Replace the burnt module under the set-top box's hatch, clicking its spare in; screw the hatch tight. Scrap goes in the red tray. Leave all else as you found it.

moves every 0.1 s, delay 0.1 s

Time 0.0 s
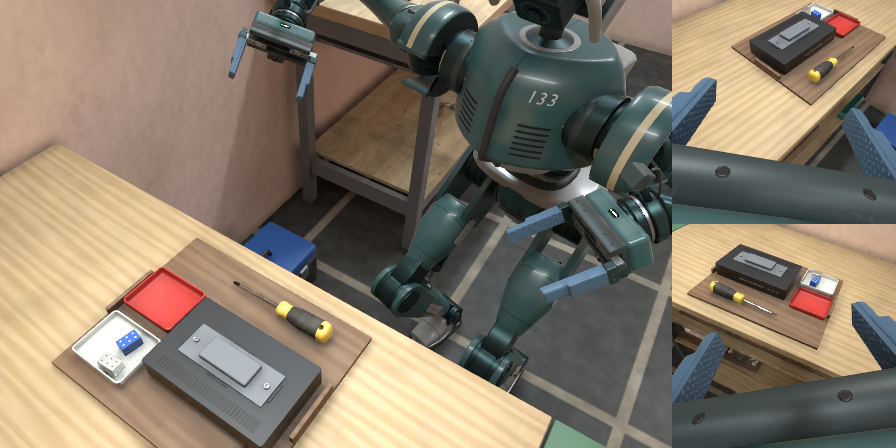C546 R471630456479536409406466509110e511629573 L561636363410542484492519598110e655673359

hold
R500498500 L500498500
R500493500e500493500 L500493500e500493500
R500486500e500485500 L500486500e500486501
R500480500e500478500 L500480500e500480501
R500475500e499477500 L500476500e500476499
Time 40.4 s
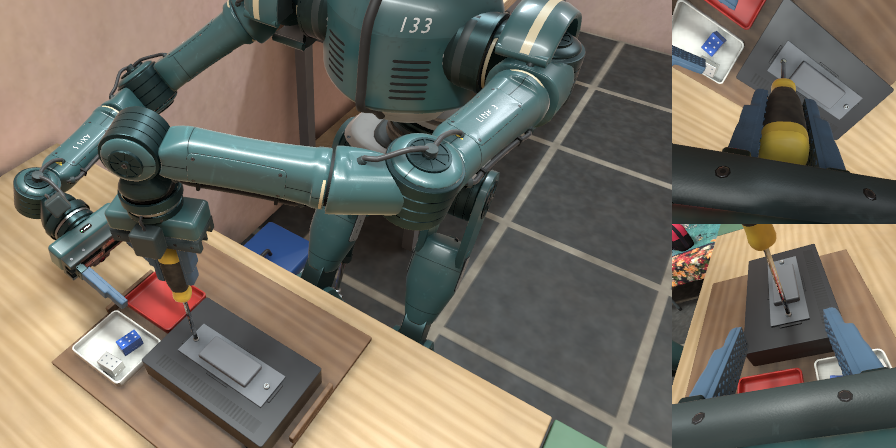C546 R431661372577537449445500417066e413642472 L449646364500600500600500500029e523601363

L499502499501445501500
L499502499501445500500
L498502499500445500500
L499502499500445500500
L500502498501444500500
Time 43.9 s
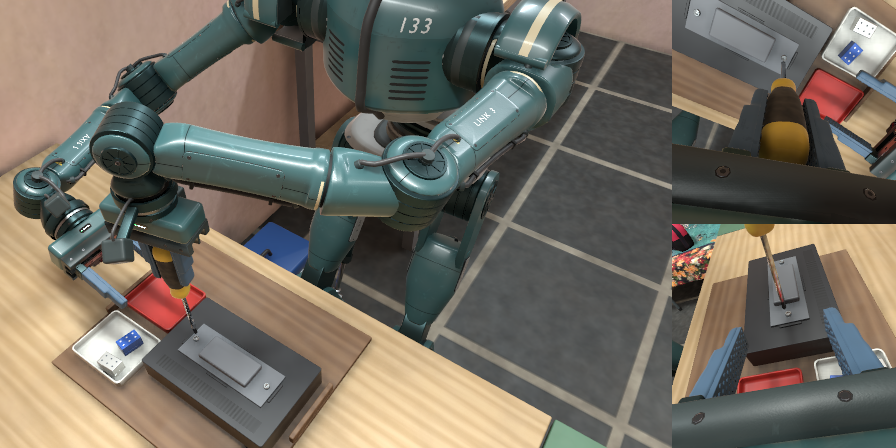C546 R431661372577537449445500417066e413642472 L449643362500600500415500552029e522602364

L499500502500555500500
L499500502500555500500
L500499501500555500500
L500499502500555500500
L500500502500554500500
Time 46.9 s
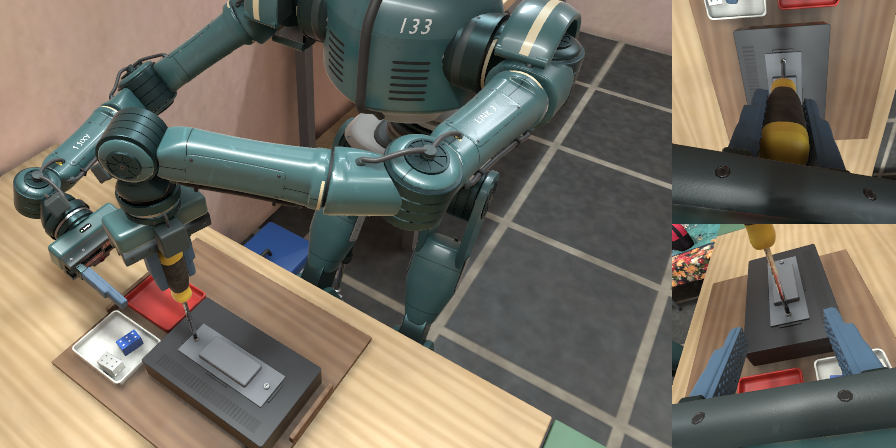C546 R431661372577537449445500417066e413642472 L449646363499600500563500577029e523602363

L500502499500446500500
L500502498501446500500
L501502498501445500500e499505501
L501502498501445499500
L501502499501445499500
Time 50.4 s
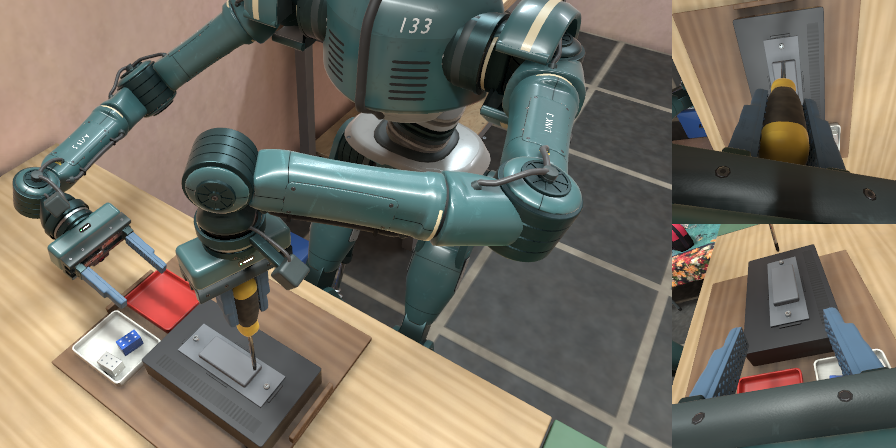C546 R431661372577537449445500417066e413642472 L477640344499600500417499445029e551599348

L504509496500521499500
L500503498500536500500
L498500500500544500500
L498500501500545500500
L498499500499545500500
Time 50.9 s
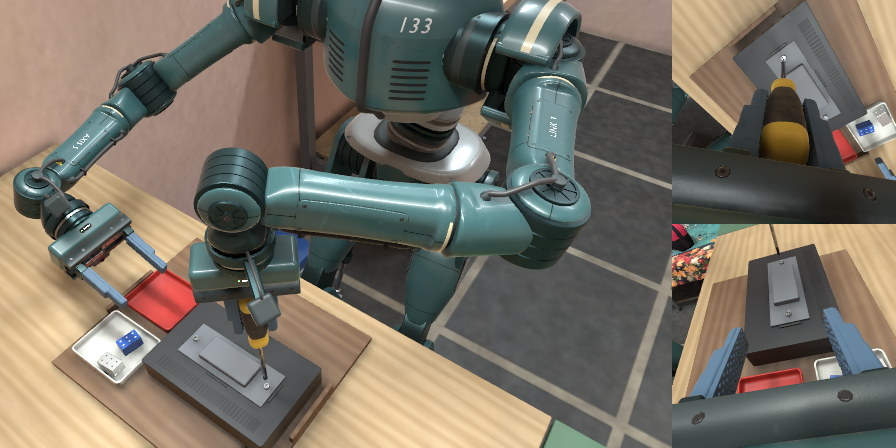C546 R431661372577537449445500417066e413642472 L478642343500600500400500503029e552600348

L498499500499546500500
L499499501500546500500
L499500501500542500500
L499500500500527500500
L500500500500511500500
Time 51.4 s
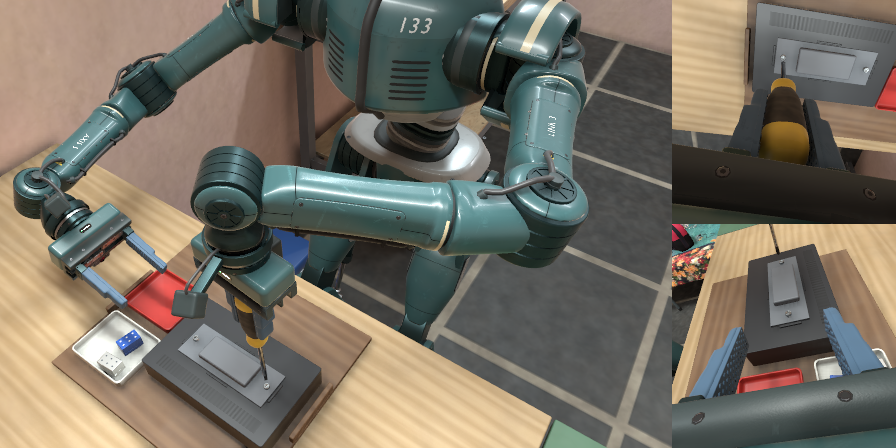C546 R431661372577537449445500417066e413642472 L477642343500600500427500569029e551600348

hold
L500499500
L500500500
L499503499500499500500
L499506499
L500507499500499500500
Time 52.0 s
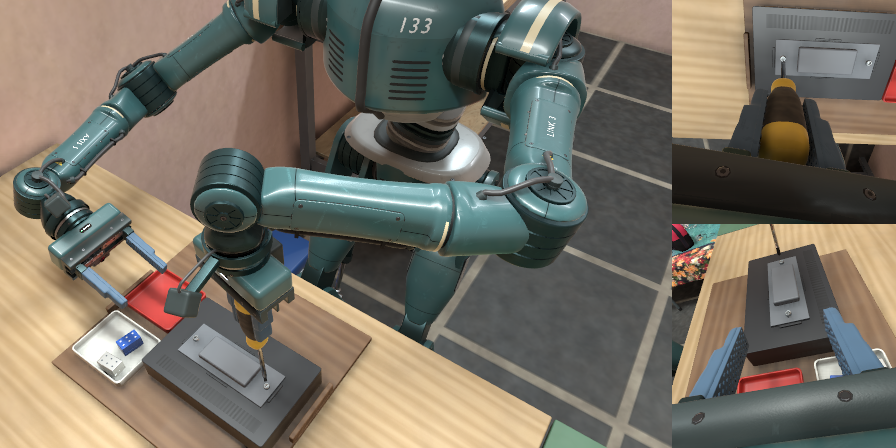C546 R431661372577537449445500417066e413642472 L477643343500600500428500570029e551600348

L500507500
L500507500
L500507500500496500500
L501504500500477500500
L501502499500456500500
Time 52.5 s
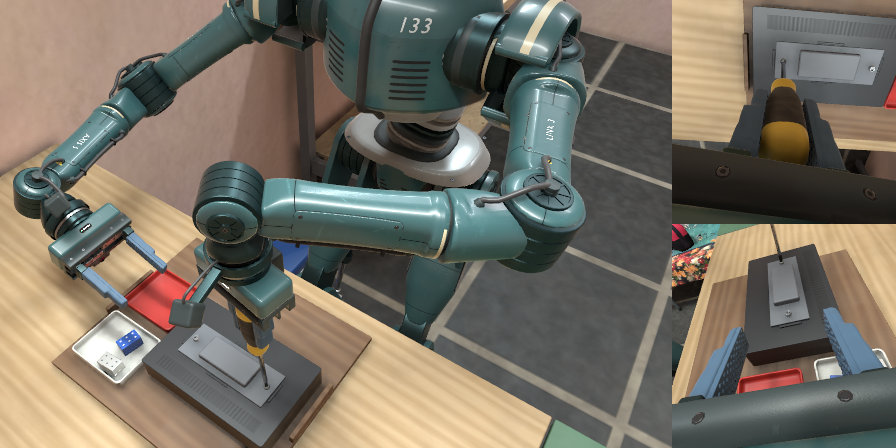C546 R431661372577537449445500417066e413642472 L477646343500600500420500559029e551602348

L502502499500445500500
L502502499500443501500
L502501500500443501500
L501501500501443501500
L501502500501442500500
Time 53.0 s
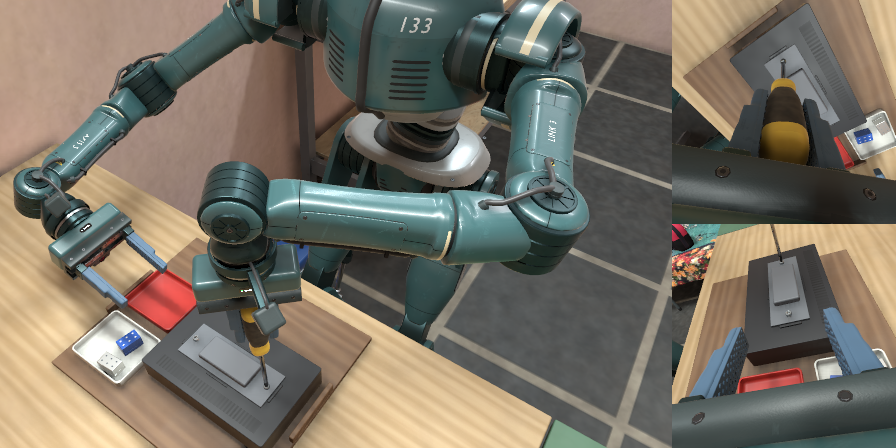C546 R431661372577537449445500417066e413642472 L478646343500600500407500463029e552602347

L501502501500443500500
L501502502500443501500
L501501501500447501500
L500499501500466501500
L499496500500487500500
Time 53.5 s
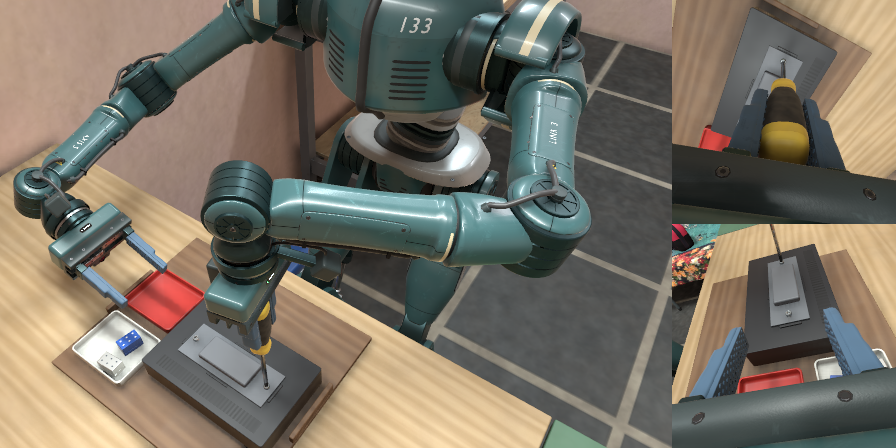C546 R431661372577537449445500417066e413642472 L479646343500600500472500404029e553603347

L499492500
L500490500500503501500
L500494500500522500500
L499497498499543500500
L498499498499553500500
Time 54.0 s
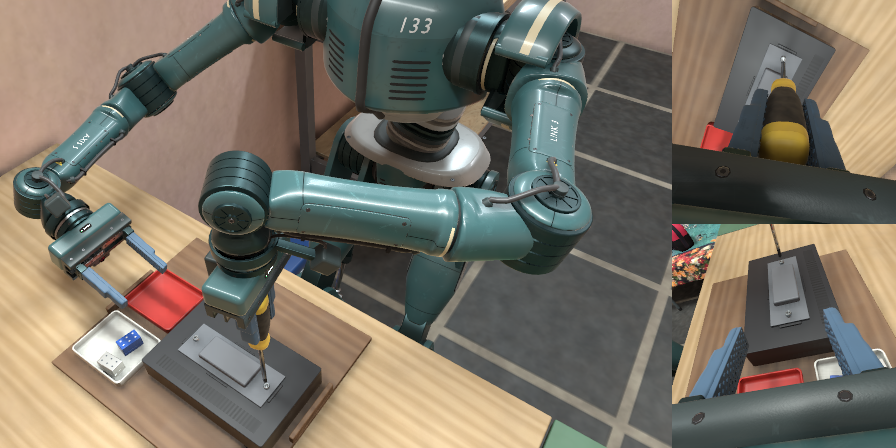C546 R431661372577537449445500417066e413642472 L478643343500600500446500416029e552601347

L499500499500554500500
L499500500500555499500
L498500499499555500500
L498500499499555500500
L499500500500555500500
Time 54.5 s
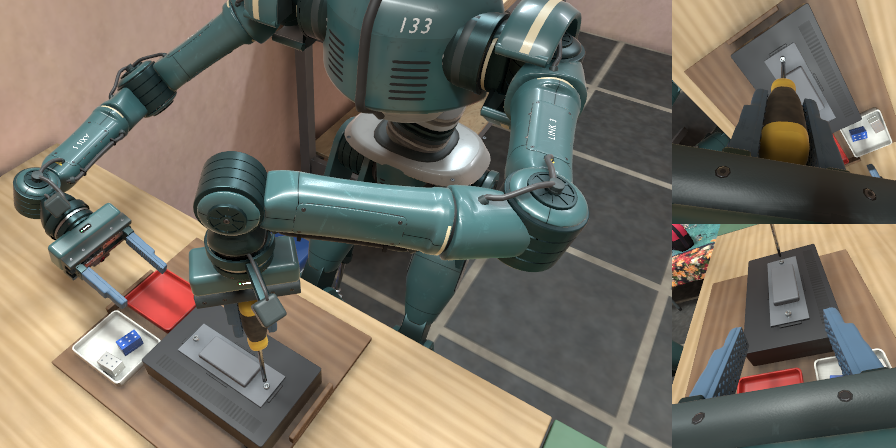C546 R431661372577537449445500417066e413642472 L478643342500600500400500500029e552601348

L498500501500555500500
L498500501500555500500
L498500501499555500500
L499499501499555500500
L499499502500555500500
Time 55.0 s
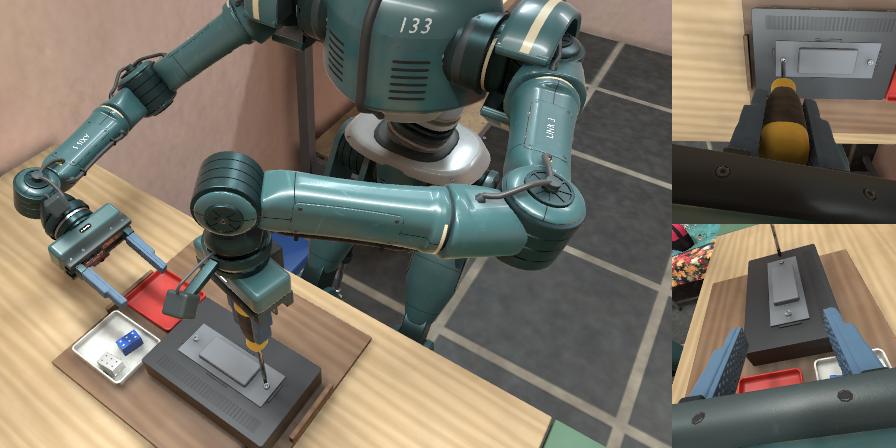C546 R431661372577537449445500417066e413642472 L477643343500600500446500584029e551600348

L499499502500555499500
L500500502500555500500
L500500502500555500500
L501500502500555500500
L501500502500555500500
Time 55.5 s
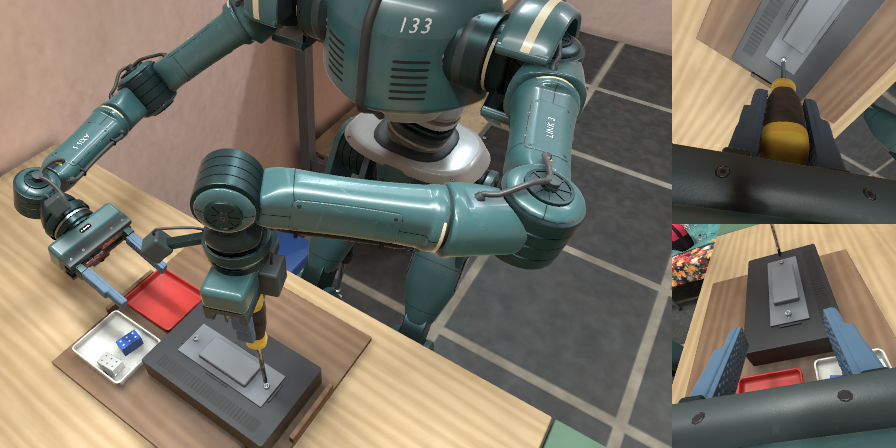C546 R431661372577537449445500417066e413642472 L477643344500600500541500591029e551600348

L501500501500555500500
L502500501499555499500
L502499501499555499500
L502499501500555500500
L502500500500555500500
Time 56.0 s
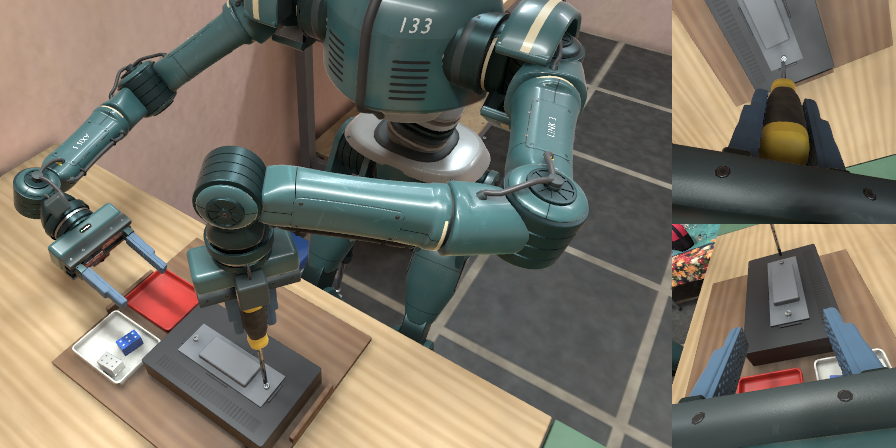C546 R431661372577537449445500417066e413642472 L477643345500600500599500514029e552600348

L502500499500551500500
L501500500500533500500
hold
hold
hold
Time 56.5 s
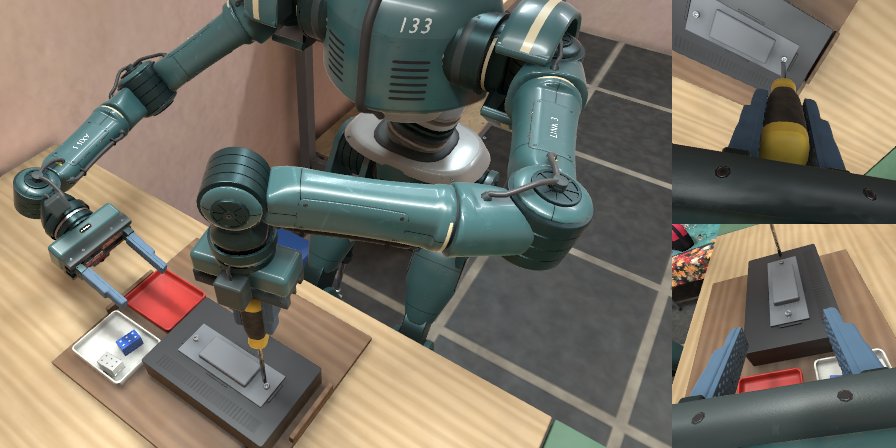C546 R431661372577537449445500417066e413642472 L478643345500600500594501466029e552600347

L500503500
L501507500
L501508500
L500507500500497500500
L499504501500478500500
L498503500500457500500
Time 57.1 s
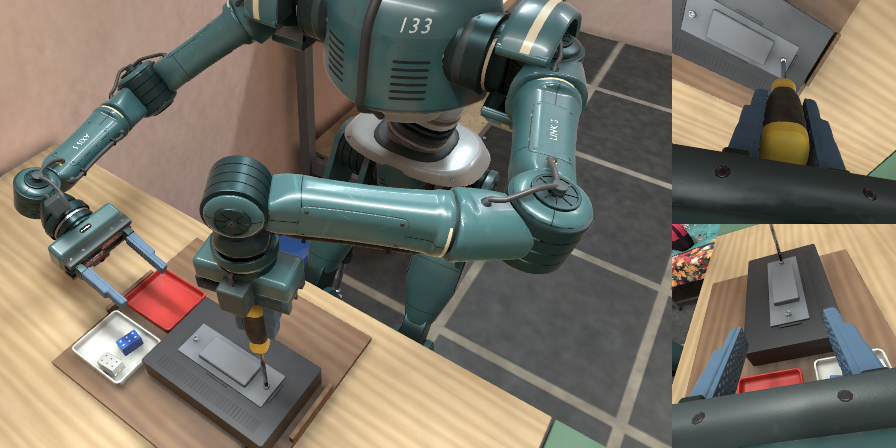C546 R431661372577537449445500417066e413642472 L478646345500600501596500471029e553602347

L498501500500447500500
L498501499500445500500
L498501499500445500500
L499501499500445500500
L499501498500445500500
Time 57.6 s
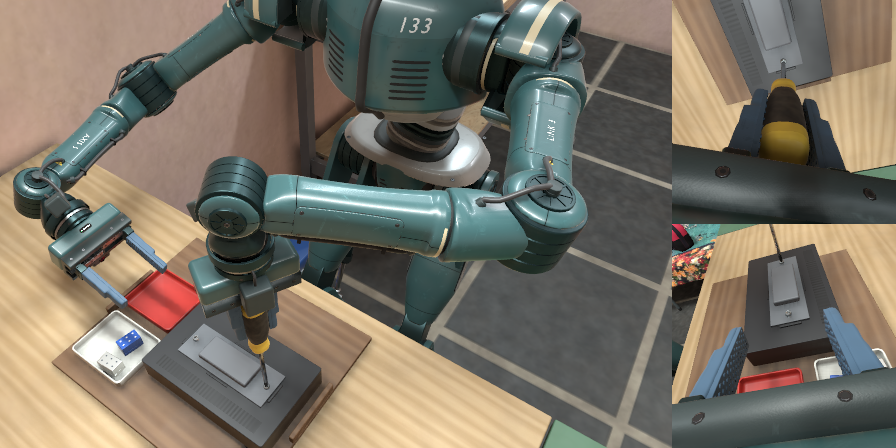C546 R431661372577537449445500417066e413642472 L477646345500600500579500561029e551602348

L499501498500445500500
L500501498500445500500
L500502498500445500500
L501501498500445500500
L501501498500445500500
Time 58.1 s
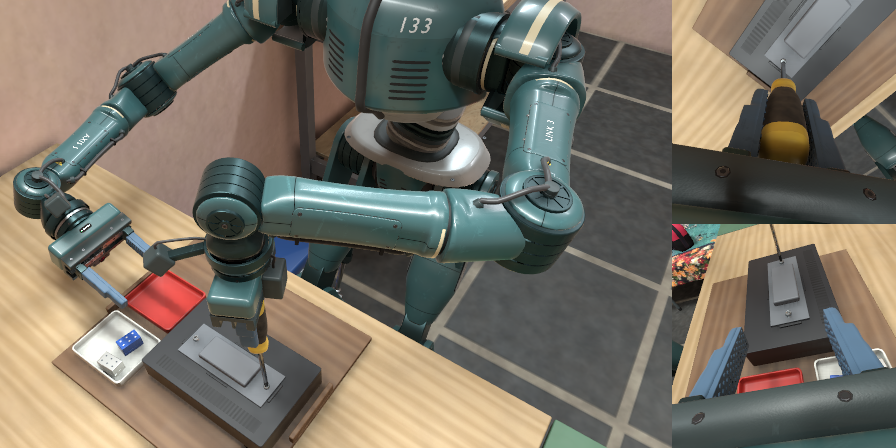C546 R431661372577537449445500417066e413642472 L477646344500600500491500600029e551602348

L501502498501445500500
L501502498501445500500
L502502498501445500500
L502502499500445500500
L502502499500445500500
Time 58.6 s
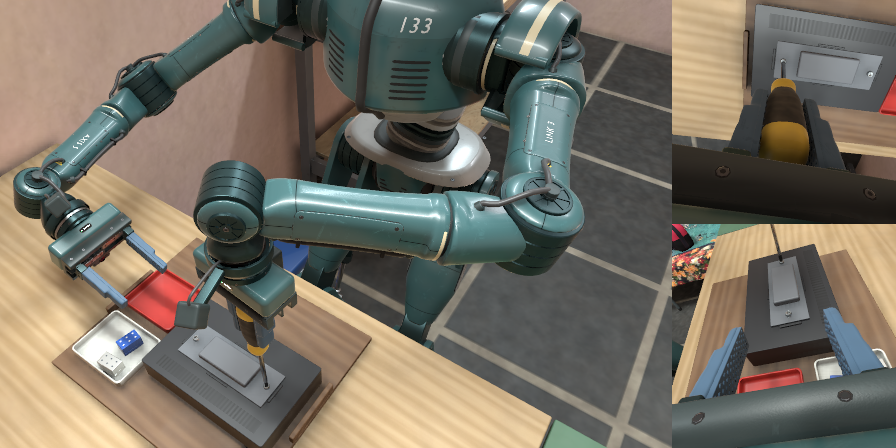C546 R431661372577537449445500417066e413642472 L477646343500600500412500547029e552603348

L502502500500445500500
L502502500501445500500
L502502500501444500500
L502502501501445500500
L502502501500445500500
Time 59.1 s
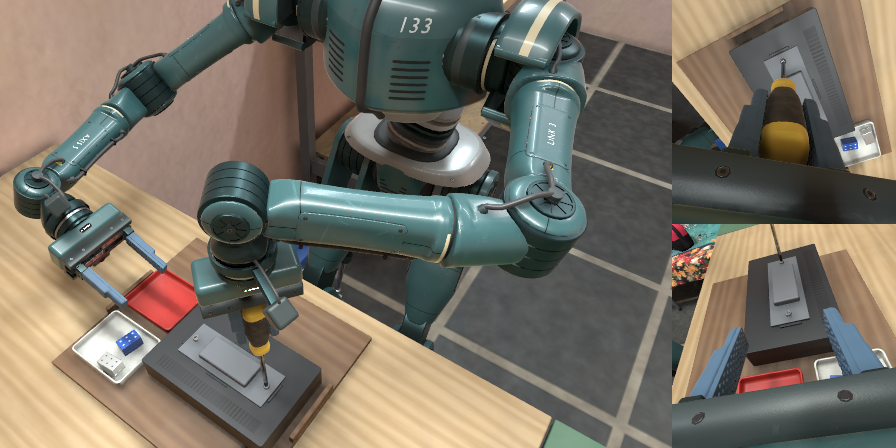C546 R431661372577537449445500417066e413642472 L478646343500600500413500450029e552604348

L501502501500445500500
L501501501500449500500
L501499501500467500500
L500496500500487501500
L500493500
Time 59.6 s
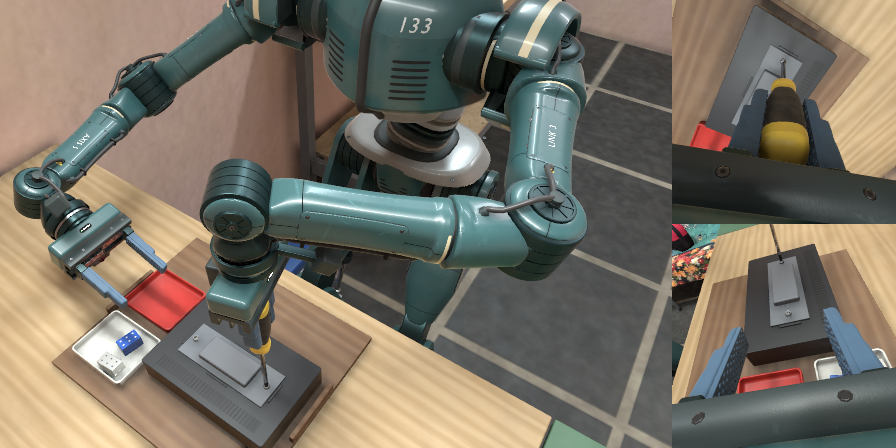C546 R431661372577537449445500417066e413642472 L479646343500600500474500404029e553604347

L500490500500504500500
L499493500500522500500
L499497499500542500500
L499500498499553500500
L498500498499555500500
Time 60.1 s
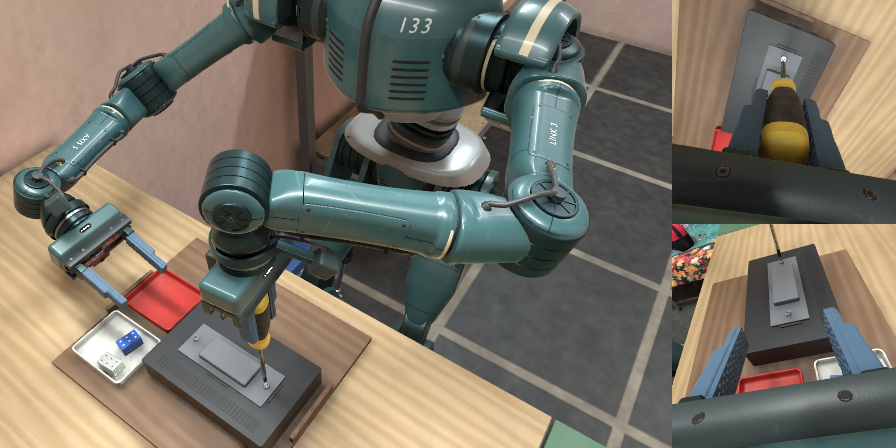C546 R431661372577537449445500417066e413642472 L479643343500600500438500421029e552603347

L498500499500555500500
L498500500500555499500
L498499500499555500500
L498499500499555500500
L499500500500555500500
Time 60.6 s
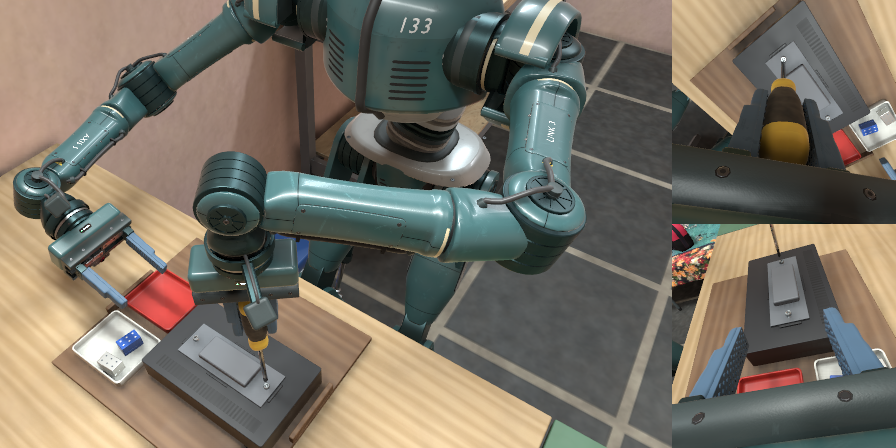C546 R431661372577537449445500417066e413642472 L477643343500600500400500510029e551602348

L499500501500555500500
L499499501500555500500
L499499502499555500500
L499500502499555500500
L499500502500555500500
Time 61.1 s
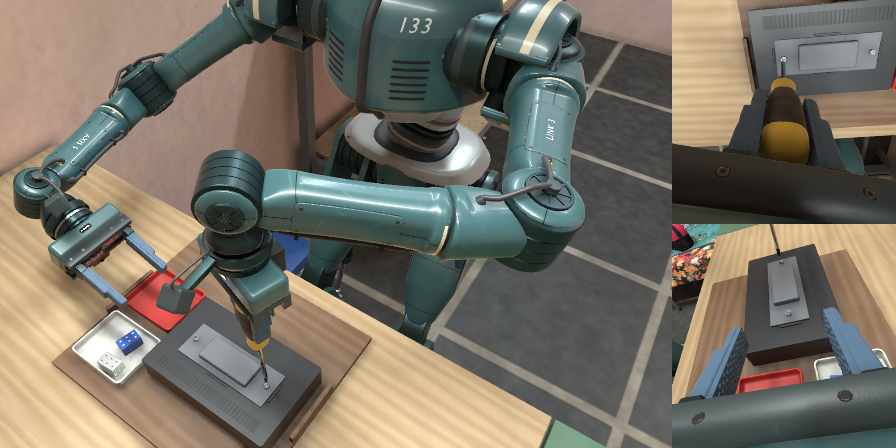C546 R431661372577537449445500417066e413642472 L477643343500600500455500589029e551601348

L500500502500555499500
L500500502500555499500
L501500502500555500500
L501500501500555500500
L501500501500555500500
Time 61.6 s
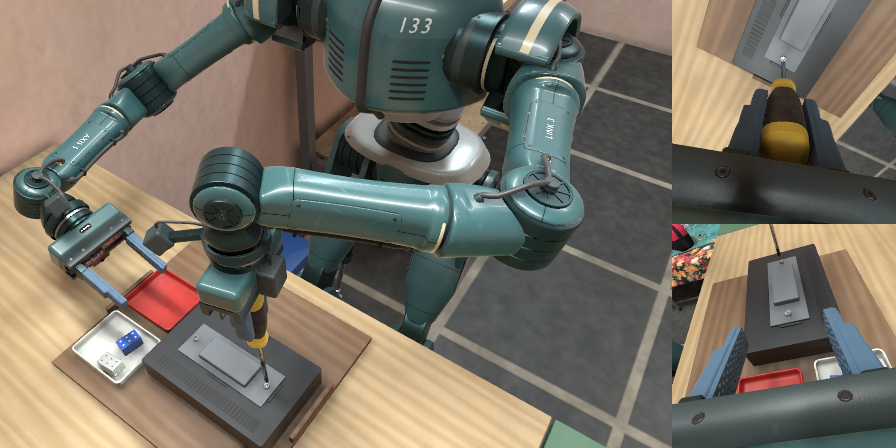C546 R431661372577537449445500417066e413642472 L477643344500600500550500586029e551601348

L501500501500555500500
L502499501499555500500
L502499501499555500500
L502500500500555500500
L502500500500551499500
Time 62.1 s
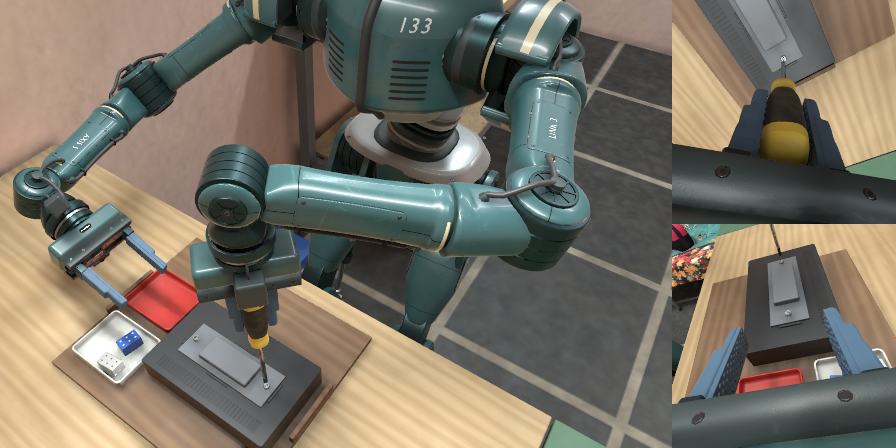C546 R431661372577537449445500417066e413642472 L478643345500600500600500504029e552600348

L501500500500532499500
L500499500500512500500
L500500500500502500500
L500500500
hold
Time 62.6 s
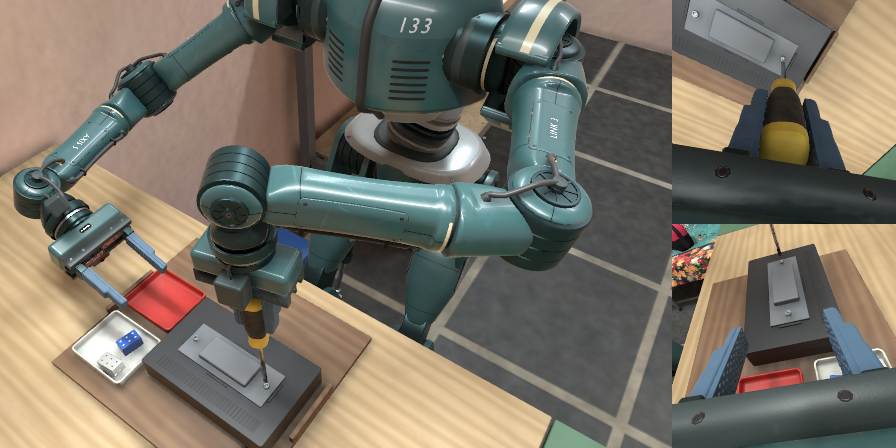C546 R431661372577537449445500417066e413642472 L478643345500600500594500466029e552600347

L500503500
L500507501
L500508501
L500507500500496500500
L499504500500478500500
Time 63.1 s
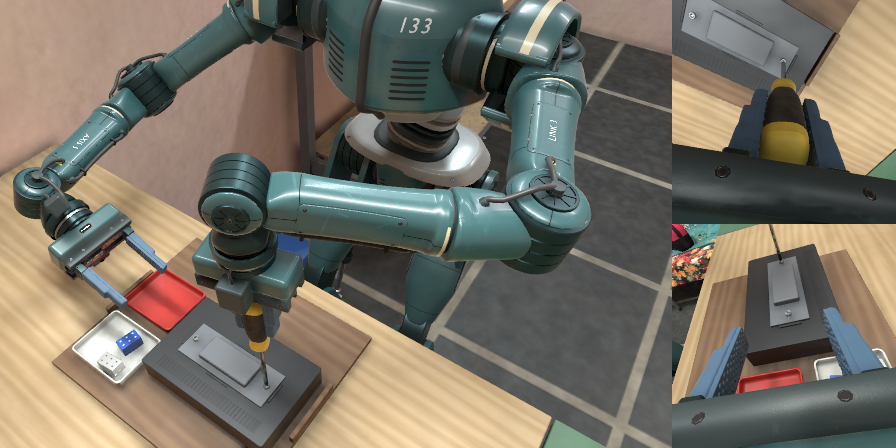C546 R431661372577537449445500417066e413642472 L478646345500600500595500468029e552602347

L499502500500458500500
L498501500500447500500
L498501499500445500500
L499501499500445500500
L499501499500445501500
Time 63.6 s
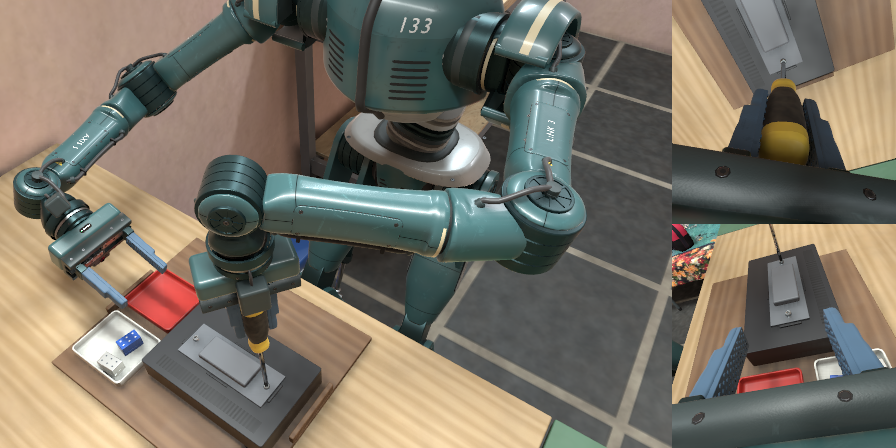C546 R431661372577537449445500417066e413642472 L477646345500600500585500553029e551602348

L499501498500445501500
L499501498501444500500
L499502498501445500500
L500502499500445500500
L501502499500445500500
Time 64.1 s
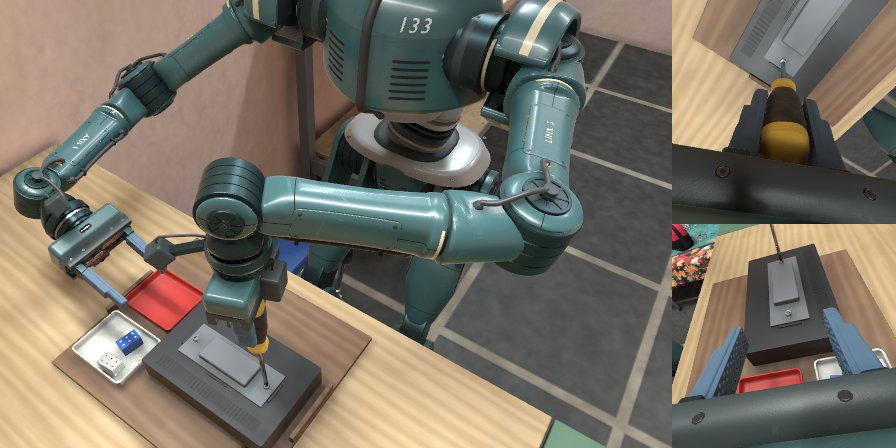C546 R431661372577537449445500417066e413642472 L477646344500600500501500600029e551603348

L501502498501445500500
L501502498501445500500
L501502499501445500500
L501502499501445500500
L502502499501445500500
